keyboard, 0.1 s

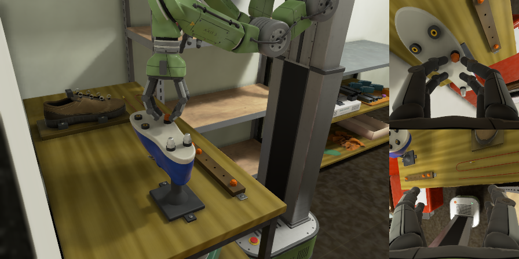R -29 270 1168, -18 87 -45, -44 34 83, 126, tips 18 -74 147, 18 74 147, -18 74 147, -18 -74 147. L -66 335 717, -2 98 -18, 99 0 -11, 23, tips 19 19 146, 18 -19 147, -18 -19 146, -18 19 147. Base. Camera 538, 1 47 88, 100 -2 0

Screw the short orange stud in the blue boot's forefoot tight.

L> d3 f1 w1 q11 x1
